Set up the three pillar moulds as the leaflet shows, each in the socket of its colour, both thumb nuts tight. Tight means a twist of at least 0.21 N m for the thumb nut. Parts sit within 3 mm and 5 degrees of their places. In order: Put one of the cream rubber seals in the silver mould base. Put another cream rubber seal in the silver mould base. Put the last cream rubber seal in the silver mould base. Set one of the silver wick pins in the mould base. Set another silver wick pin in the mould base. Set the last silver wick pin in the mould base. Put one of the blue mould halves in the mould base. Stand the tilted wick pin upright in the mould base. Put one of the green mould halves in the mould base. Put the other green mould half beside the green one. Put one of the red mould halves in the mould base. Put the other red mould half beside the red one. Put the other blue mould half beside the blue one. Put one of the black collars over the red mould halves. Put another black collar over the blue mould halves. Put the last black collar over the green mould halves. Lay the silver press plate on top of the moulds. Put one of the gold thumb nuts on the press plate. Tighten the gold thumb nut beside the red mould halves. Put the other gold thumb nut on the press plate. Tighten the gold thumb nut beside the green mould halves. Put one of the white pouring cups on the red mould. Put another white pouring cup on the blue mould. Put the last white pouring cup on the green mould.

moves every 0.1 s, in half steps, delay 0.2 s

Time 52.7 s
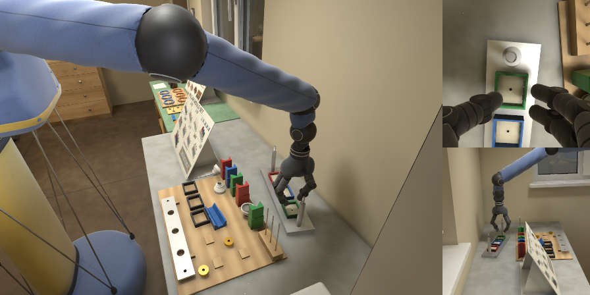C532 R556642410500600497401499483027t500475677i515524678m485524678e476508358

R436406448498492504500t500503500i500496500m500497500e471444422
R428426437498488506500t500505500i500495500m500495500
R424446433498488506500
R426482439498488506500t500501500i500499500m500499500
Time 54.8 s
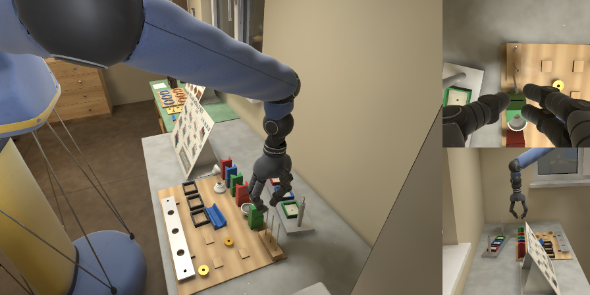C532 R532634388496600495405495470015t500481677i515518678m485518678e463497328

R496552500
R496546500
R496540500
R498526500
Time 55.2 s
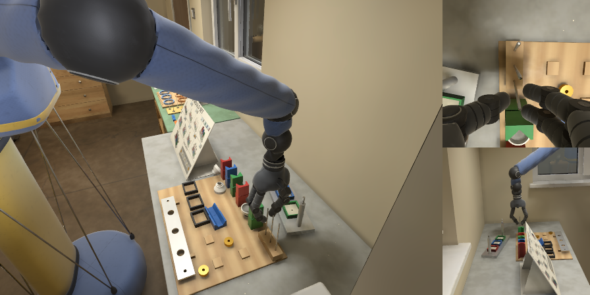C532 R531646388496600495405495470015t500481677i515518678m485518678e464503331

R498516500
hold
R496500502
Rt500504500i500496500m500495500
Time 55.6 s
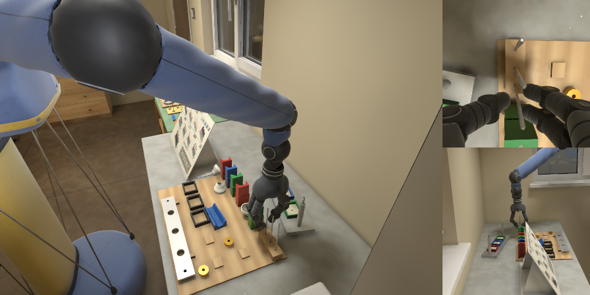C532 R532650388496600495405495470015t500481677i515518678m485518678e465506332

Rt500505500
Rt500505500i500496500m500494500
Rt500505500i500495500m500494500
Rt500505500m500494500
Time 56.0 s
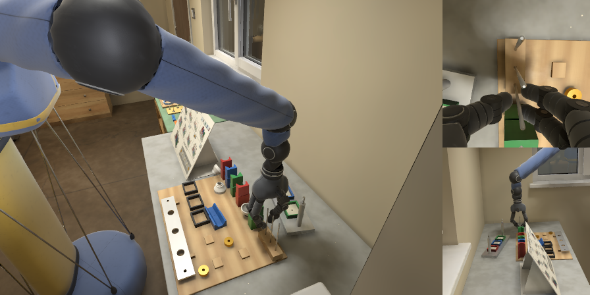C532 R531651388496600495405495470006t500485677i515514678m485513678e465506332

Rt500505500i500495500
Rt500504500i500495500
Rt500502499i500498499m500497499
Rt500504498i500498499m500496499
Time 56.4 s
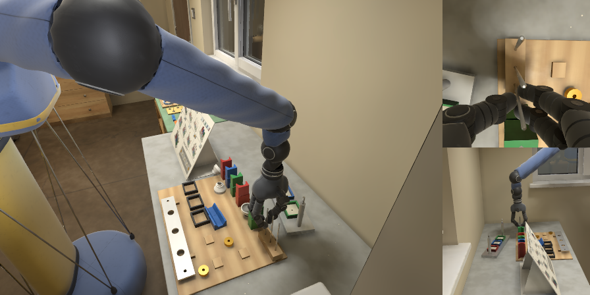C532 R531651388496600495405495470000t500491677i515509678m485507678e465506332

hold
Ri500497499m500497499
R496494500
R496490500
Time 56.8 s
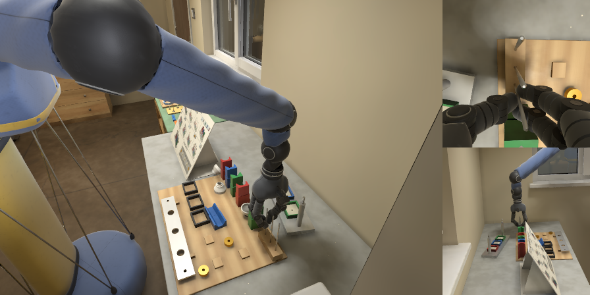C532 R531651388496600495405495470000t500491676i515509678m485505678e465506332

R498484500
R500480500
R500480502
R498486502
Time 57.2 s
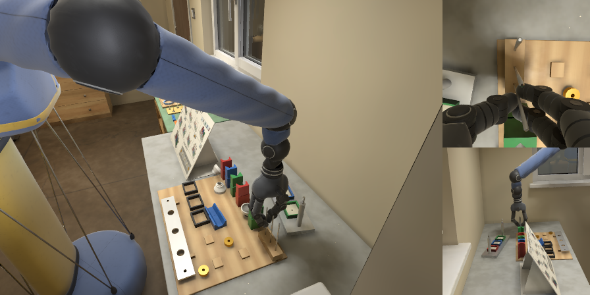C532 R531648388496600495405495470000t500491676i515509678m485505678e464505331

hold
hold
hold
Ri500497499
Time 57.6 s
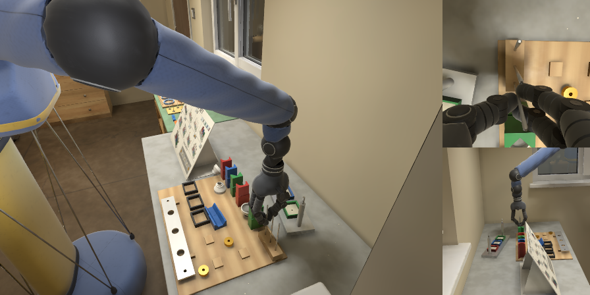C532 R532647388496600495405495470000t500491676i515509678m485505678e464504331

R498494500
R498486500
R498476502e500490502
R496464502e502486500
R496454502e502482498
R500440506e500476498
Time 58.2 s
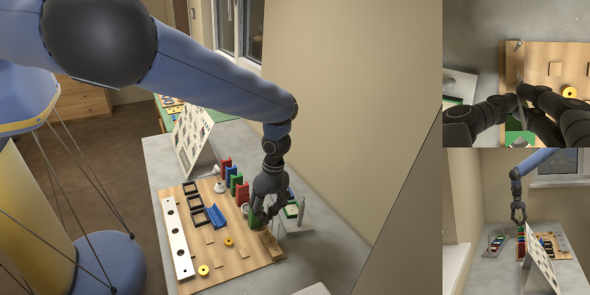C532 R531643388497600495405495470000t500491676i515509678m485505678e464502330

R501430512e500474498
R508418530500502500500e507468512
R515420549
R527432576498506500500
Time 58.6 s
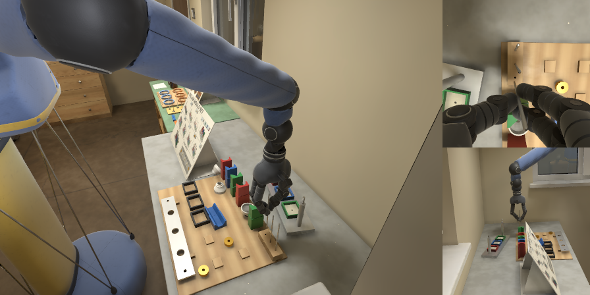C532 R532630390497600496405496470000t500491676i515509678m485505678e463495328

R532458594498508502500
R537480610500508502500
R539500614500508500500
R538516616500508498500e542522618
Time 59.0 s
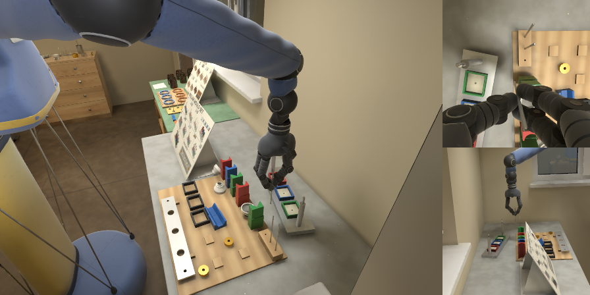C532 R538620406496600495404495474000t500491676i515509678m485505678e470492343

R540520618500508498500
R540524618500508498500
R542524616500508498500
R535538612500506498500
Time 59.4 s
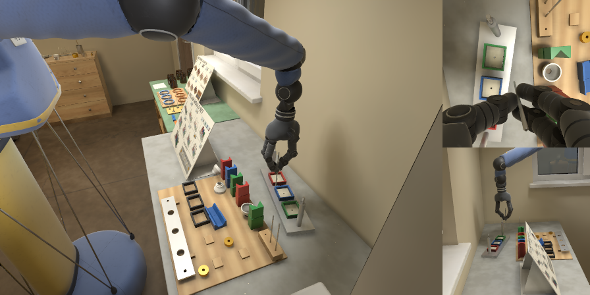C532 R548625433495600496402495481000t500491676i515509678m485505678e478497367

R535540606500506498500
R528542586500506498500
R520540565
R510534537500502496500
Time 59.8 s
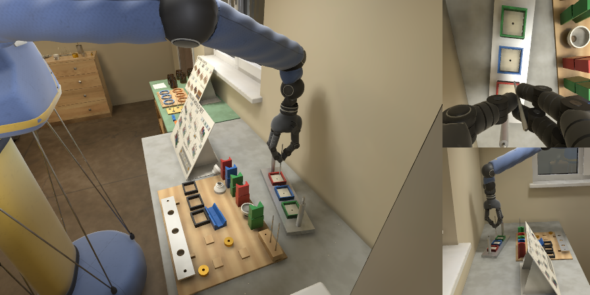C532 R555632453494600496401494485000t500491676i515509678m485505678e482506393

R503526518
R500512504
hold
hold
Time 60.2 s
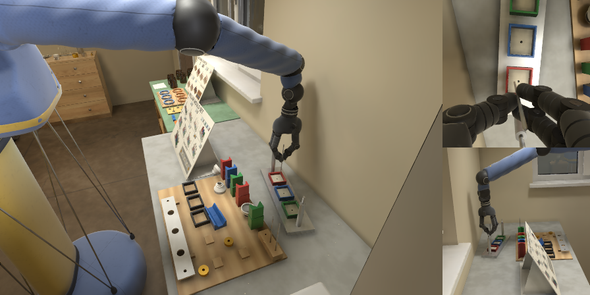C532 R557640460495600495401495487000t500491676i515509678m485505678e482511401

hold
R492502503
R488506503
R484512501
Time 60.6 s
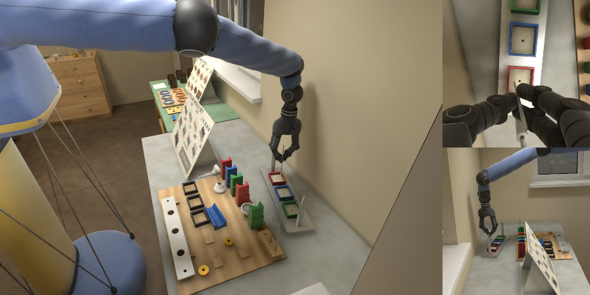C532 R557640460496600496401495486000t500491676i515509678m485505678e482511400

R482516501
R484516501
R488514501
R494510500
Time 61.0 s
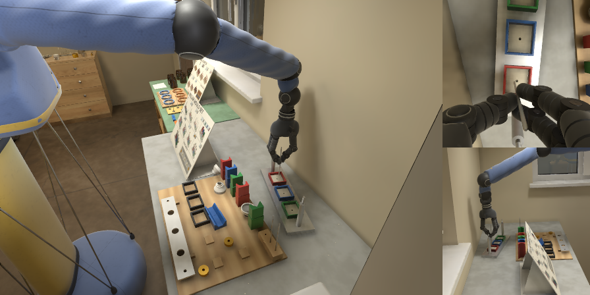C532 R555643460496600496401495486000t500491676i515509678m485505678e481513399

R496508500
R496504500
R496502500
hold
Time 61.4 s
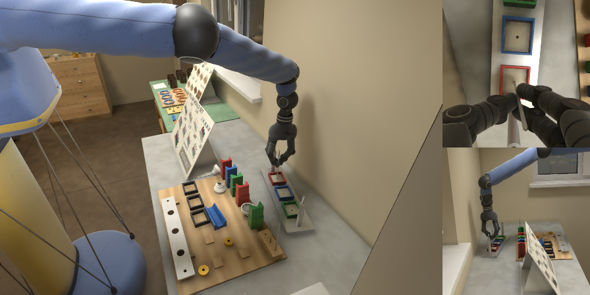C532 R554646460496600496401495486000t500491676i515509678m485505678e481514399

hold
hold
R496500502
R498504502
R498508502
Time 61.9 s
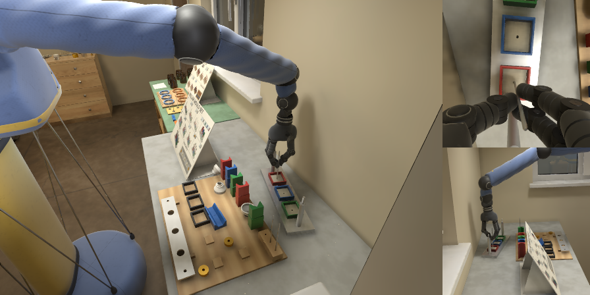C532 R554647460496600496401495486000t500491676i515509678m485505678e481515399

R498510502
R496510502
R496508500e497514518
R496504500e499510520
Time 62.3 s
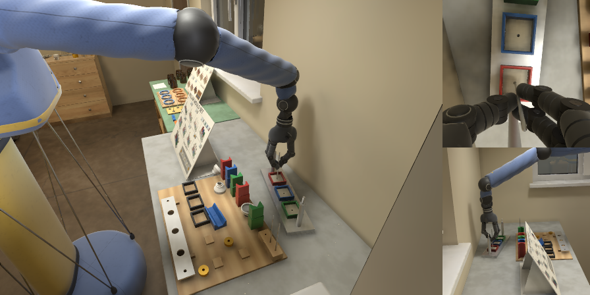C532 R554650461496600496401495486000t500491676i515509678m485505678e481516401

R498502500e497506518
Re499510516
hold
hold
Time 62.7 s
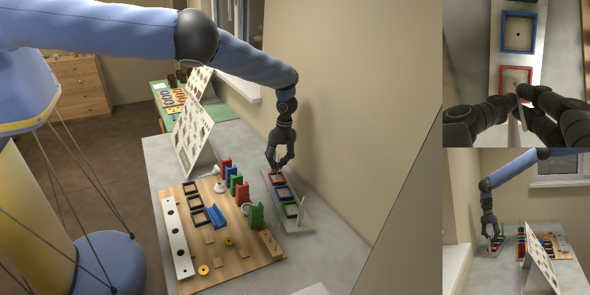C532 R554651460496600496401495486000t500491676i515509678m485505678e481516402

hold
Rt500502499m500498499
Rt500501500i500499500m500499500
Rt500499500i500501500m500501500
Rt500498500i500502500m500503500
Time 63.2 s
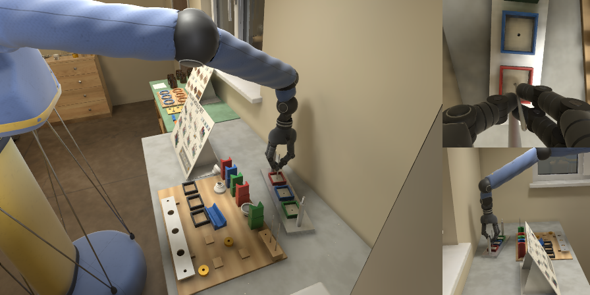C532 R554651460496600496401495486000t500491676i515509678m485505678e481516401

Rt500497500i500504500m500504500
Rt500496500i500505500m500505500
Rt500491500i500508500m500511500
Ri500506500
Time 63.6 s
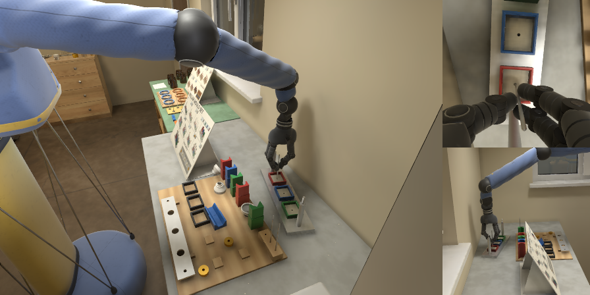C532 R554651460496600496401495486000t500489677i515512678m485508678e481516401

hold
Ri500501500
hold
hold
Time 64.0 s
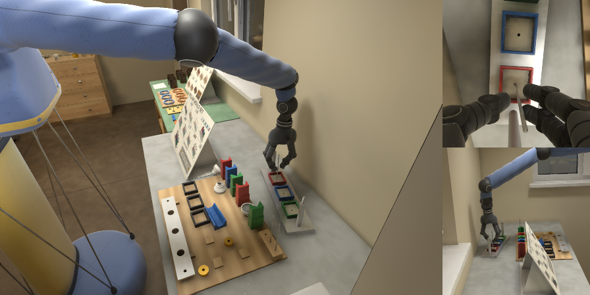C532 R554651460496600496401495486016t500480677i515519678m485518678e481516401

R496494502
R496484502
R496470500
R498448500
R496432498
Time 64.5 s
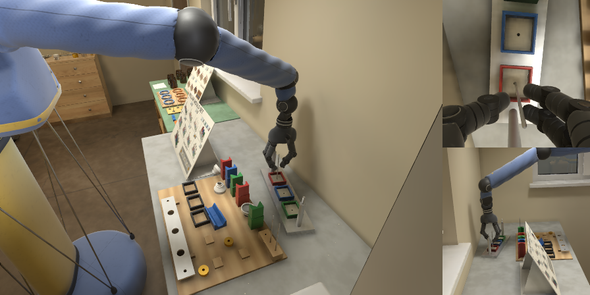C532 R554648460496600496401495486016t500480677i515519678m485518678e481515400

R496414494
R493410480500502502500
R487416461500504502500t500501500i500499500m500499500
R480432435500506502500
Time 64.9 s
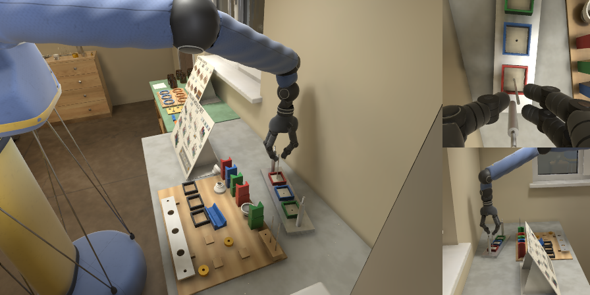C532 R554632459496600496401496487016t500480677i515519678m485518678e482505393

R474452409500506502500
R471466392500506500500
R468478382500508502500e479484395
R468482380500508502500
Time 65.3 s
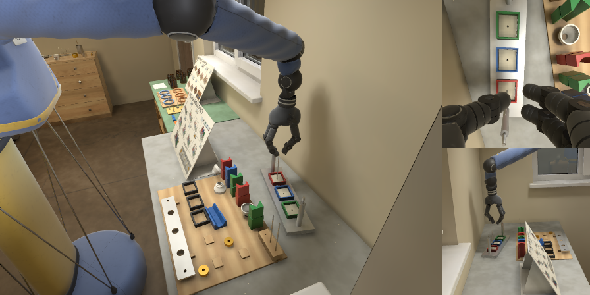C532 R549621438497600496400496491014t500481676i515518678m485517678e479497372

R468486380498508502500
R464494380498508502500
R466496380500508502500
R466498380500506500500e458498409
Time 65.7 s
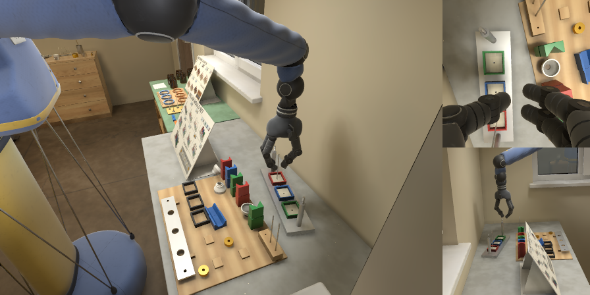C532 R543620416496600496400496496014t500481676i515518678m485517678e473494349

R468502382500506500500e458500415
R469508390500508502500e461506426
R476514407
R478526431498504500500
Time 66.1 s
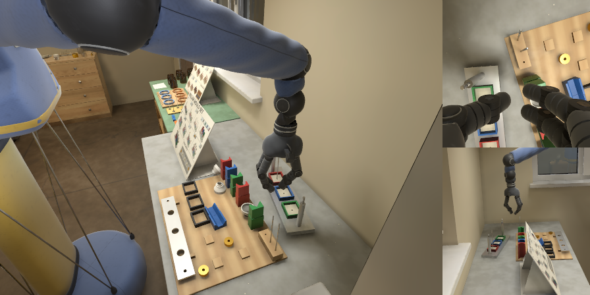C532 R537621388495600497400495502014t500481676i515518678m485517678e463493329

R487522459
R491518481
R496510494
hold
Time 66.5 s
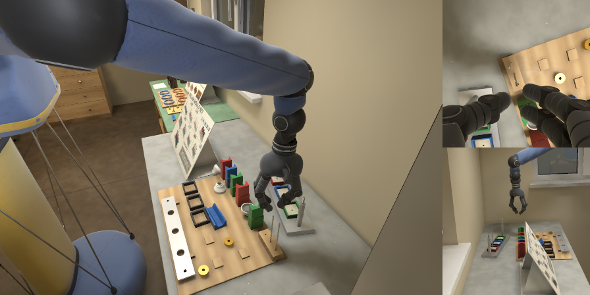C532 R535626381495600497400495503014t500481676i515518678m485517678e460496323

hold
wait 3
R498494502
hold
hold
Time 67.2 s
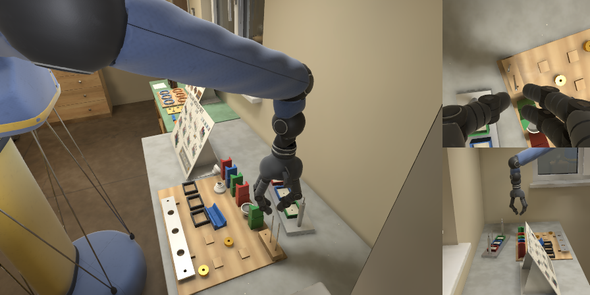C532 R535627380495600496400495503014t500481676i515518678m485517678e460496323

R496496502
hold
R496498502
R498504502
R496510502
R496522500
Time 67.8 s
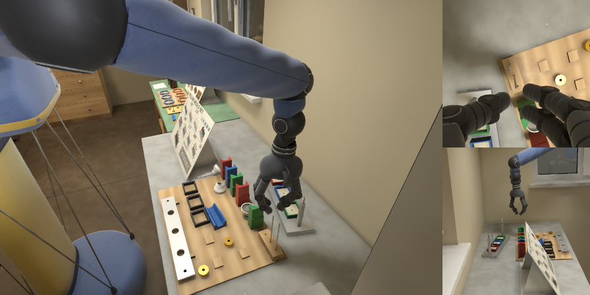C532 R535627381495600496400496503014t500481676i515518678m485517678e460497323

R496532500
R496542500
R496548500
R496554500
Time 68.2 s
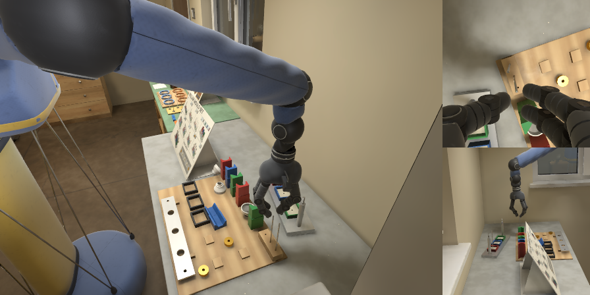C532 R535633381495600496400495503014t500481676i515518678m485517678e461500325

R496554502
R498548502e511524521
R498538500e509520517
R496526500
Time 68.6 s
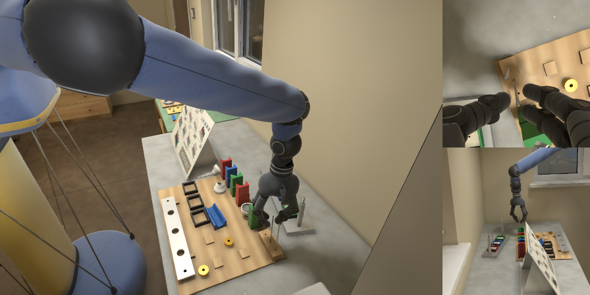C532 R535644381495600496400495503014t500481676i515518678m485517678e462505328

R496516500
hold
R498498502
Rt500504500i500496500m500496500
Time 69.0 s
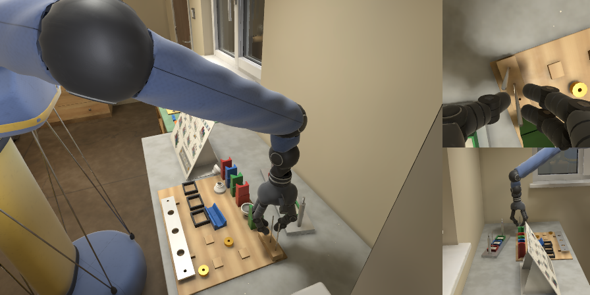C532 R535650381495600496400495504014t500481676i515518678m485517678e463507329

Rt500505500i500495500
Rt500505500i500495500m500495500
Rt500505500i500495500m500495500
Rt500505500i500495500m500495500
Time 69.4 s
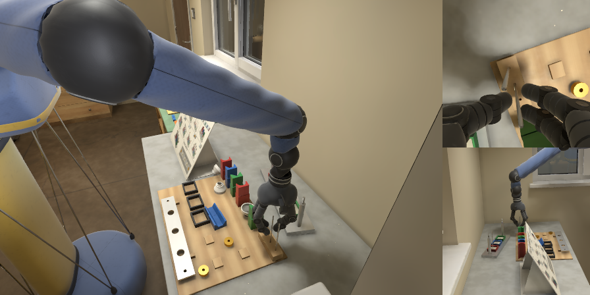C532 R535650381495600496400495503007t500485676i515514678m485514678e463507329

Rt500505500i500495500m500495500
Rt500501500i500499500m500499500
Rt500503498i500497498m500498499
hold
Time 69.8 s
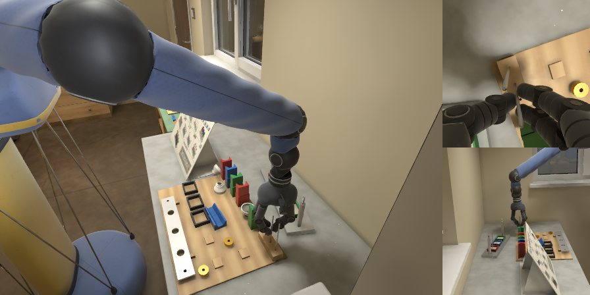C532 R535650381495600496400495503000t500490677i515509679m485509678e463507329

Rt500504499i500496499m500498499
hold
hold
R498490500
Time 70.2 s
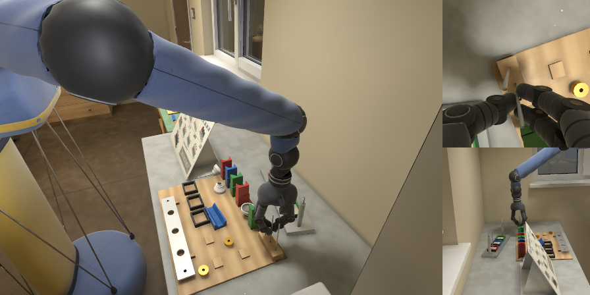C532 R535650381495600496400495503000t500491676i515509678m485507677e463507329

R498484500i500496498m500498500
R498480500
R498480500
R498486500
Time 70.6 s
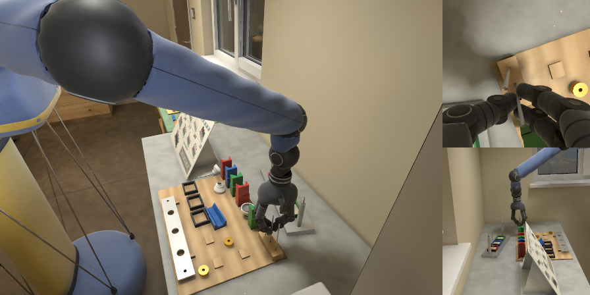C532 R535649381495600497400496503000t500492676i515509678m485507677e462506328

hold
hold
hold
hold
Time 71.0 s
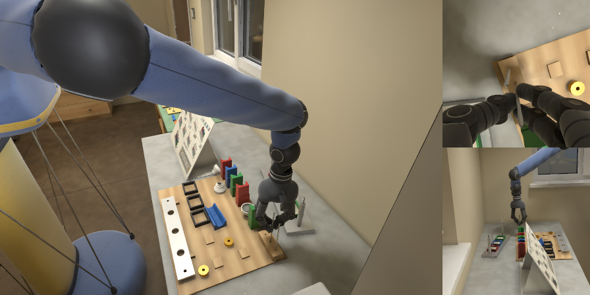C532 R535647380495600496400495503000t500492676i515509678m485506677e462506328

R496486500
R496474500
R498460502
R500450504
R505438512
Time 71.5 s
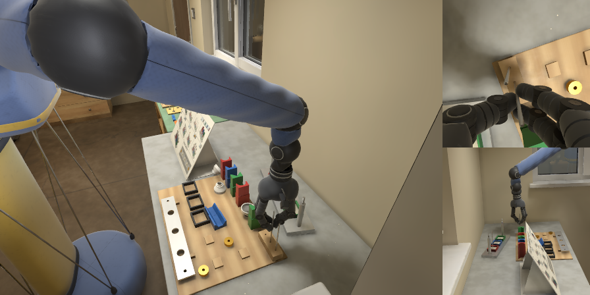C532 R535643380495600496400496503000t500492676i515509678m485506677e462504326

R508432526500498502500
R519438551500496502500
R531452576500494500500
R543472601498492500500e552490597
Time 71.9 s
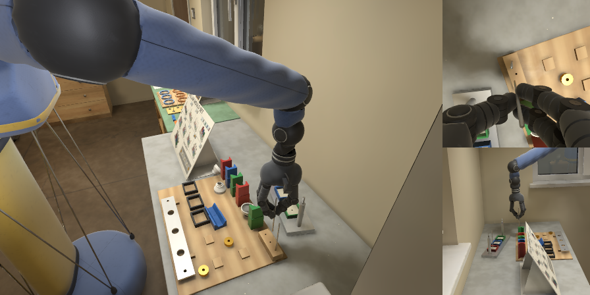C532 R537631385495600497400495502000t500492676i515509678m485506677e463499328

R552488617498490500500
R554502625500488500500
R552512621500490500500
R550518619500490498500
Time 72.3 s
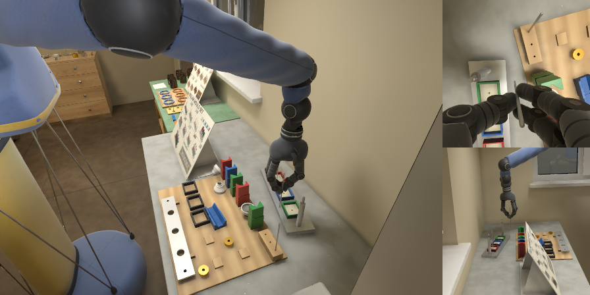C532 R548628408495600496400495495000t500492676i515509678m485506677e473498349

R545524613500490498500
R538530596500492498500
R531534574500494498500
R517532545
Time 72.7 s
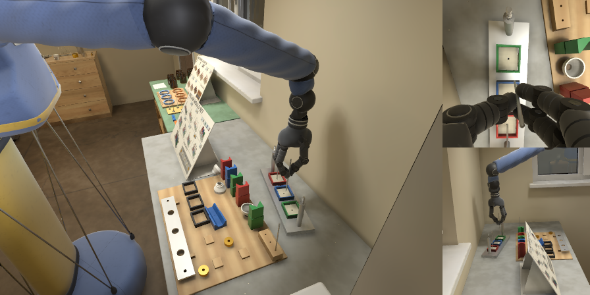C532 R557634431494600496401494489000t500492676i515509678m485506677e480504376

R507524522500498496500
R500512504
R498502500
hold
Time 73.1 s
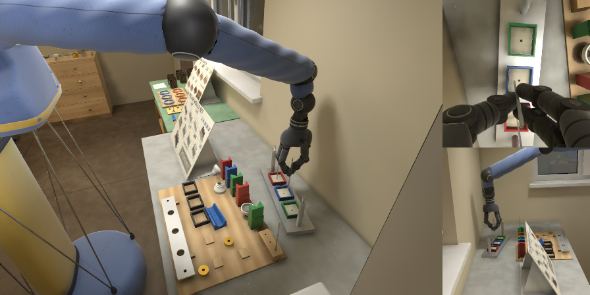C532 R561640438495600496401495487000t500492676i515509678m485506677e481509385

hold
hold
hold
R496496498
hold
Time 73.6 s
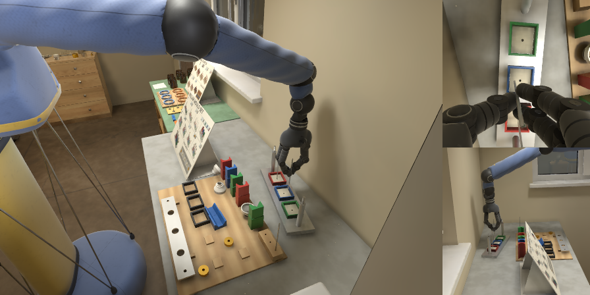C532 R561640438496600496401495487000t500492676i515509678m485506677e481509384

hold
hold
R492502503
R488508505
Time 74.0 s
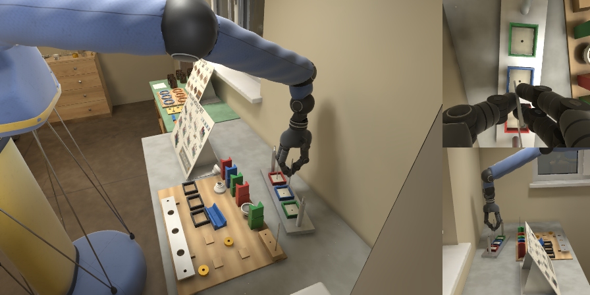C532 R560640437496600496401495487000t500492676i515509678m485506677e481509384

R484512505
R482514505
R484516503
R488514503
